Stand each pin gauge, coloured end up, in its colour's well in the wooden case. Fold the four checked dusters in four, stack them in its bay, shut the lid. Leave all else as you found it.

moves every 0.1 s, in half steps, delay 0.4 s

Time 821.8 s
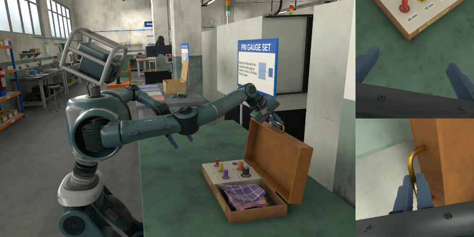C515 R603589530570571511430571489008e504566484 L501625584550574456434500425110e427568666

R467498494500500503500
R464498494
R463498492501500504500
R461500493
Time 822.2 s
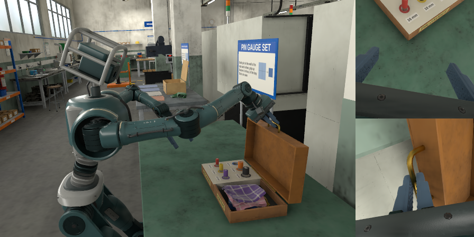C515 R597588530569571511429570489008e504567477 L501625584550574456434500425110e427568666

R460502491
R460502491500500503500
R460504491
R461504493500500503500
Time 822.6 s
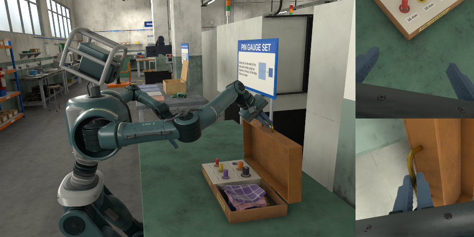C515 R589588528568573511428569489008e504568469 L501625584550574456434500425110e427568666

R460506491500500503500
R461508493500500503500
R461508493500500503500e496512476
R463510492500500503500
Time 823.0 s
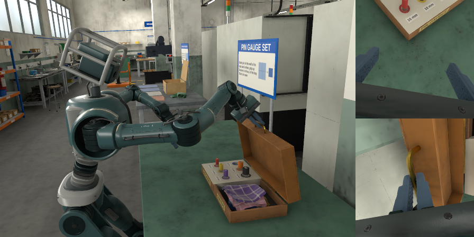C515 R581588527567573511428568489008e503568462 L501625584550574456434500425110e427568666

R465510492500500503500
R468510493
R474508494500500503500
R479508495
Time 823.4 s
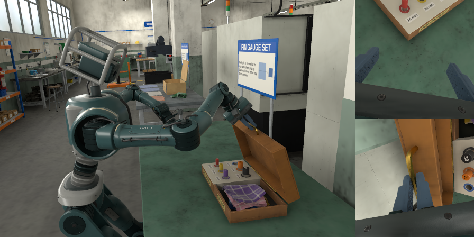C515 R572590526566574511427567489008e502570457 L501624584551574456434500425110e427567665

R488504496
R495502496
R499500498
hold
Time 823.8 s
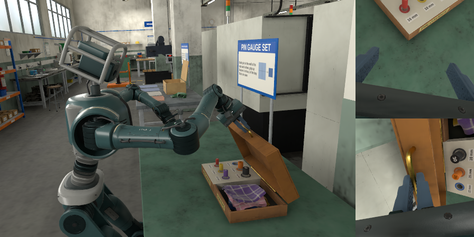C515 R566592525565575511426566489008e501572454 L501625584550574456434500425110e427567665

R502500499
R509496499
R514492500498502501500
R523490501499502498500
R528488502
R537488504
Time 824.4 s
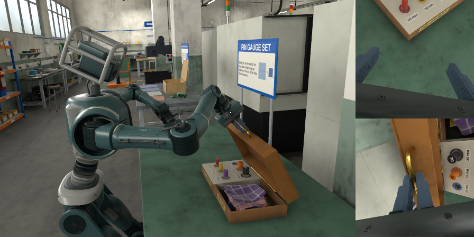C515 R565592525565575511426566489008e501572454 L501625584550574456434500425110e427567665

R541486503500500497500
R542488505
R542490505
R542492505500502497500
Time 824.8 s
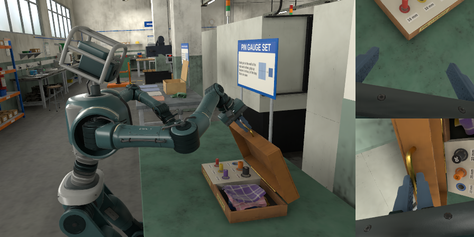C515 R570590526565575510426566489008e502570457 L501625585550574456434500425110e427567665

R542494505499502496500
R543494506
R545496505500500497500
R543498506502500496500
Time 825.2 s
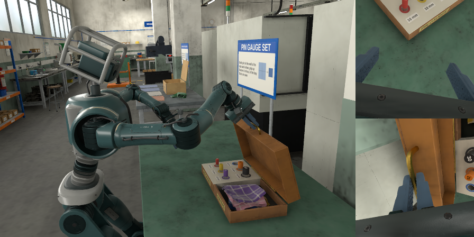C515 R579588527565575510426566489008e503569463 L501625584550574456434500425110e427567665

R542500505
R542502505
R542502505500502497500
R541504506
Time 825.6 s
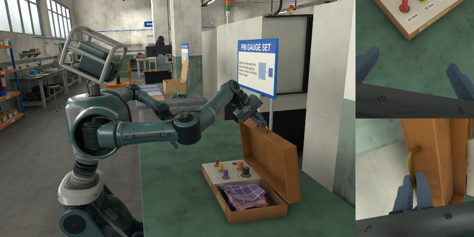C515 R587588528567574510427568489008e504568469 L501625585550574456434500425110e427567665

R538506505499500496500
R532506504
R529506504
R524504503502502499500
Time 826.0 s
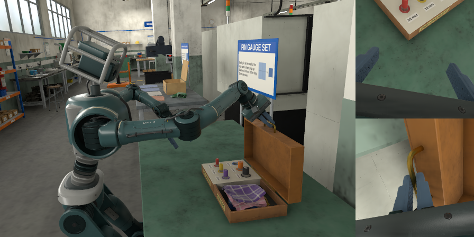C515 R596588529568573510428569489008e504567477 L501625585550574456434500425110e427567665

R518504502
R514504502
R513504501
R507502500499500498500
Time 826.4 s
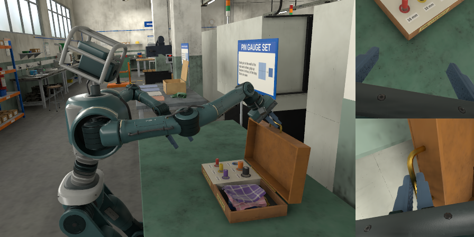C515 R603589530569572510429570489008e504566485 L501625584550574456434500425110e427567665

hold
hold
R500498500500500500514
R502496499
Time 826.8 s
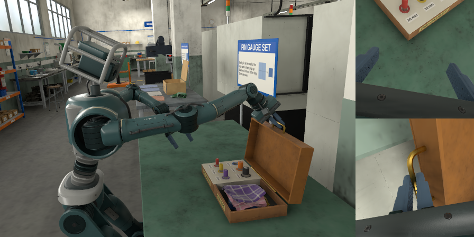C515 R605590531569571510429570489008e503565489 L501625585550574456434500425110e427567665

hold
hold
hold
hold
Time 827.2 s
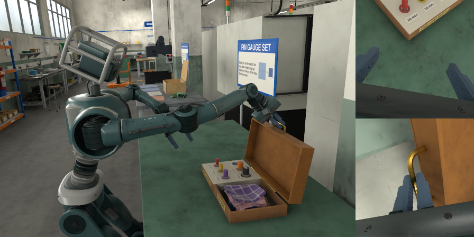C515 R605590530569571510430570489014e503565489 L501625584550574456434500425110e427567665

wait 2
R493492500
R487486499
R484484499
R482482495
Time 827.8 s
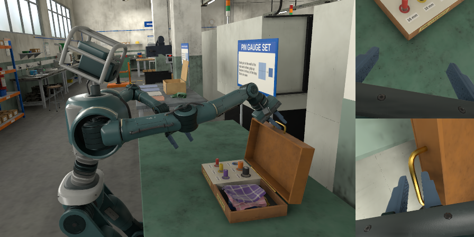C515 R606590530569571510430570489022e503565489 L501625584550574456434500425110e427567665

R469470495
R461460493
R472470495
R489490498
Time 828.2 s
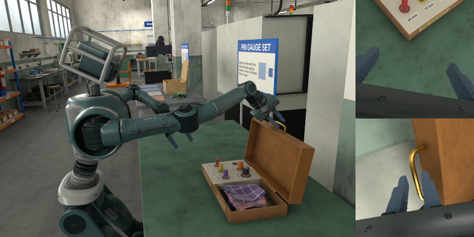C515 R602586530570571510430570489022e503564484 L501625584550574456434500425110e427567665

hold
hold
hold
hold
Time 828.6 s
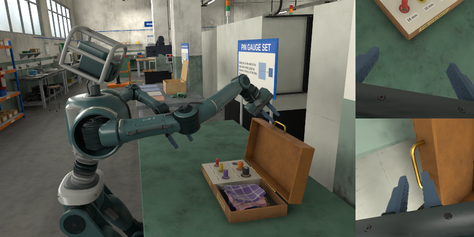C515 R597581529570571510430570489022e504563478 L501625584550574456434500425110e427567665

R488500496 L510496508490490507460
R474498491500500503500 L519494513481480515460
R468496486501500504500 L524492517478474518460
R468496489501500504500 L524492517480474517460
R468498489498500504500 L524494517480474517460
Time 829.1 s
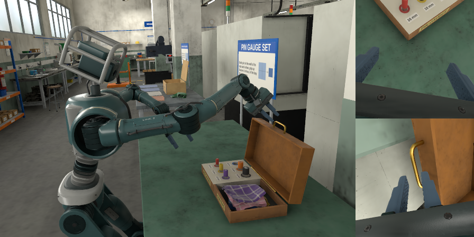C515 R597581529569571510430570489022e504563477 L501625585550574456435499424110e427567666

R468498489498500504500 L524494517478476518467
R469496487 L524492517478476518500
R469496487501500504500 L524492517479474515500
R468498489499500506500 L523492516479474515500
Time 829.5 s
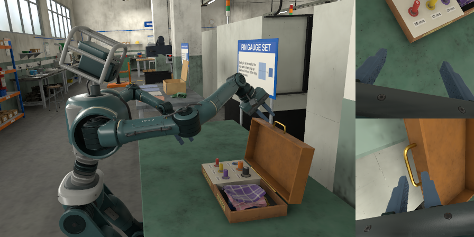C515 R590580527568573511428569489022e503563470 L507623588549574454451480415078e427567665

R468498489499500506500 L523492518480474517500
R469496490 L524492517480474517500
R469496487500500503500 L524494517480474517500
R468498489499500506500 L524494517478476518500
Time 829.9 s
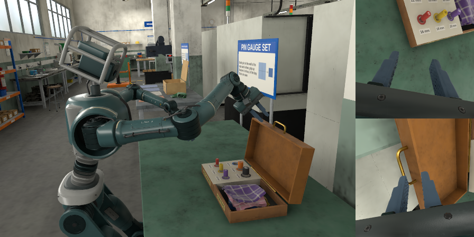C515 R583579525566575510426567489022e503563464 L512622592548573451471461413050e428568665

R468498489 L524492517478476518500
R468496489500500503500 L524492517480474517500
R469496487501500504500 L524492517480474517500e506490498
R468496489499500506500 L524492517479474515500e508492497
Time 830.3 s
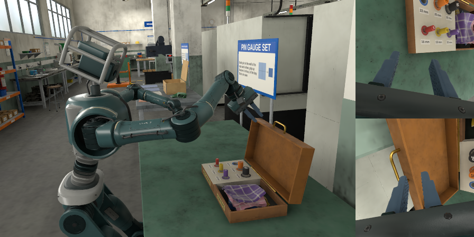C515 R575579522563577510424564489022e502563459 L518620596548571449496444417050e429568665

R468498489 L525492519479474515500
R468498489498500504500 L524494517480474517500
R469498487499500506500 L524492517478474518500
R469496490 L524492517478474518500
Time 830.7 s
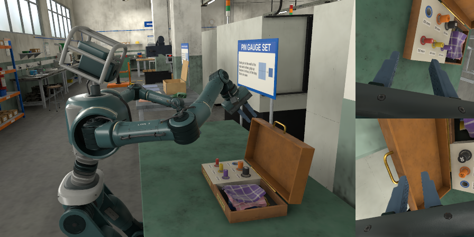C515 R570578520562578510423562489022e500563455 L522618599549570448516434427050e431567664

R469496490500500503500 L524494517480476517500
R469502487499500506500 L524494513481478518500
R472508488499500506500 L524496510480478521500
R472512488499500506500 L526498509480480521500
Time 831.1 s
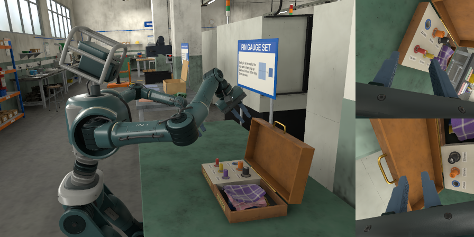C515 R562577517559580509421560488022e499563451 L528617603550568446540427445050e433567664

R472512488499500506500 L526498509480480521500
R472512488499500506500 L523496508479480522500
R472512488499500506500e496512488 L523496508479480522500
R471512491 L525498507480480521500
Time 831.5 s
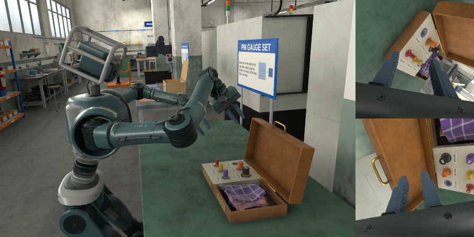C515 R556578515557582509419558488022e498564447 L533616605549567445556427461050e437567662

R473512489499500506500 L526498509480480521500
R472512488499500506500 L526496509480480521500
R470510489499500506500 L526496509480480521500
R470510489499500506500 L525496507480480521500
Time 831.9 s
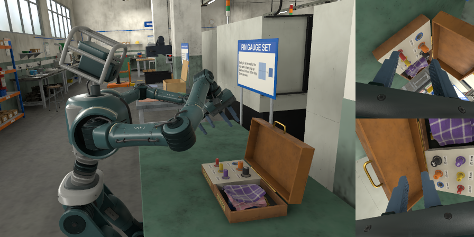C515 R550580513554584508417555488022e497566444 L538615607546567442572433481050e442567660

R472510488 L523496508480478521500
R473512489498500504500 L524496510480478521500
R472512488499500506500 L526496509479480522500
R472512488499500506500 L527496508478480520500
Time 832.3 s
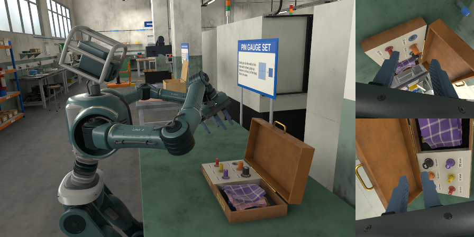C515 R544583511551586508415552487022e495567441 L543615609545565439583445501050e447567658

R472510488499500506500 L525498507480480521500
R470510489499500506500 L524498510480480521500
R471512491499500506500 L526496509480480521500
R473512489499500506500e489494484 L526496509480480521500e526496482
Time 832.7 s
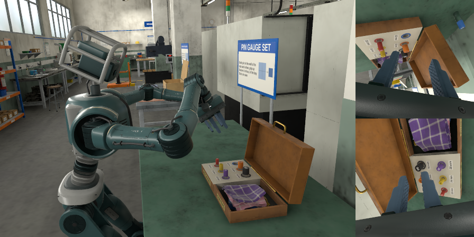C515 R538585508548587508414549487022e494568438 L549614611543563436589461522050e452568655

R472510488e485486479 L525496507479480522500
R472510488499500506500e487490482 L526494509480480521500
R473510489e490496485 L525496507482480520500
R484508494 L516498506489488512500
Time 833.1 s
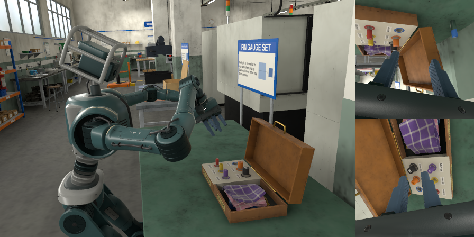C515 R532587506545589507412545487022e492568435 L554613612543560433590480540050e457569651

R493502497 L506500501495496503500
hold
hold
hold
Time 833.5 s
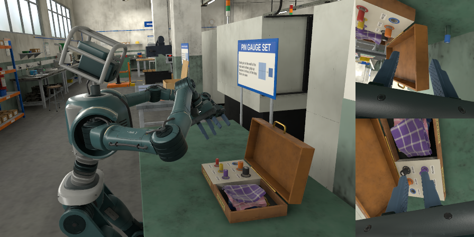C515 R526589504542590507411543486022e489567432 L559613614544558431585499553050e461569647

L500500503
B500500499
L499500506500498500500 B500501498
L497502507 B499501497
L496500508 B499501496
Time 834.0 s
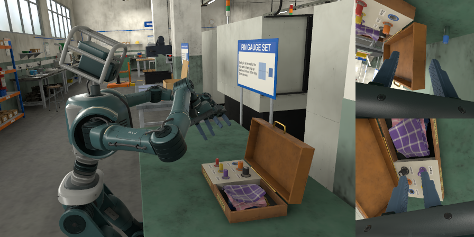C515 R526590504542590507411543487022e489567432 L560612614544557431584500554050e461569647

R500500500 L496500508500498500500 B499501495
L497500510 B499501494
L496502512500498500500 B498502493
L494500512500496500500 B498502492
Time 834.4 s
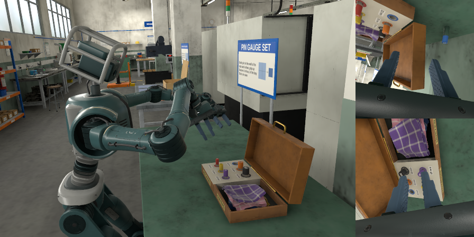C515 R525589503542590506410543487022e488567431 L560613615544557431584500554050e461569648

L493498515 B498502492
L494500516500496500500 B499502491
L494500516500496500500 B498503490
L491500519500496500500 B498503489
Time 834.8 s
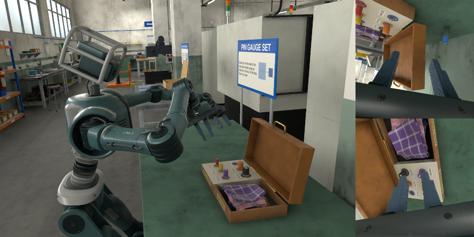C515 R524590502542590506410543489022e485567430 L560613614544557431584500554050e461569649

L490500521500496500500 B497503489
L492500523500494500500 B498503488
L492500523500494500500 B497503487
L490500524500494500500 B497503486
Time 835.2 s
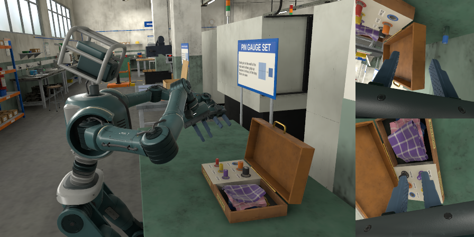C515 R523590499542590504410543491022e482567429 L560613614544557431584500554050e461569650

L488500525500494500500 B497504485
L488498528500494500500 B497504484
L489500527500494500500 B497504484
L488500528500494500500 B497504483
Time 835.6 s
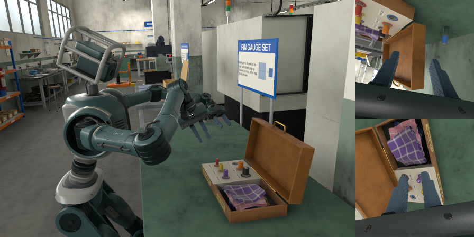C515 R519590496543590503410543495022e476567427 L559613615544557431584500554050e461569652

L486500529500494500500 B496505483
L487502534500492500500 B496505482
L487500534500492500500 B496505481
L486500532500492500500 B496505480
